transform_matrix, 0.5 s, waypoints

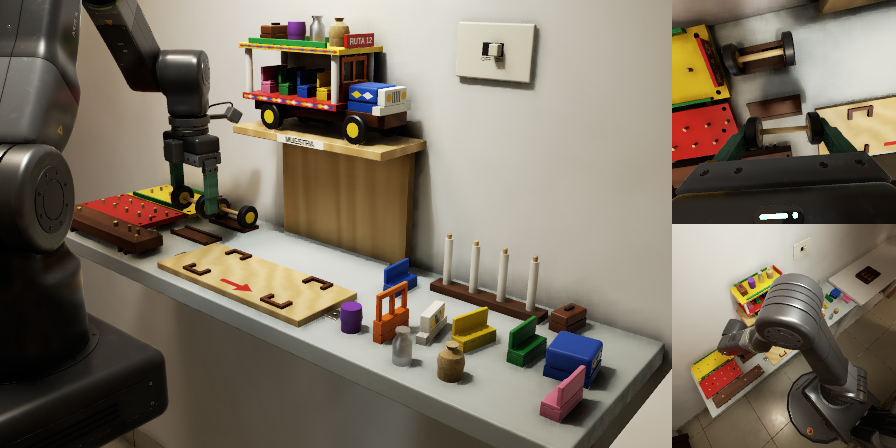R 485 212 875, 0 0 -100, -11 -99 0, 93. Base. Camera -253 -732 1222, 73 61 -32, 64 -77 1
matrix: 0.994 -0.111 0.003 0.485 -0.111 -0.994 -0.004 0.212 0.003 0.004 -1.000 0.875; gripper: 0.093
base: 0.000 0.000 0.000

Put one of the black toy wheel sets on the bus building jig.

matrix: 0.805 -0.594 0.001 0.442 -0.594 -0.805 -0.002 0.108 0.002 0.001 -1.000 0.882; gripper: 0.084
